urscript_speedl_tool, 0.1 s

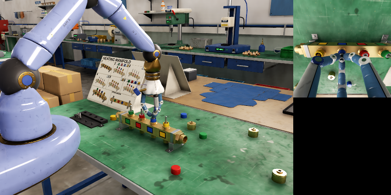R 17 391 1018, 0 100 0, -27 0 96, 10, tips 0 -14 146, 11 6 145, -11 6 146. Base. Camera 506, -1 30 95, 100 3 0

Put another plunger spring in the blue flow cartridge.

speedl(in_tool([-0.001, -0.003, 0.024, 0.00, 0.00, 0.00]), a=5)
rq_move(255)
set_thumb([0.000, 0.000, 0.000])
set_index([0.000, 0.000, 0.000])
set_middle([0.000, 0.000, 0.000])
set_base([0.000, 0.000, 0.00])
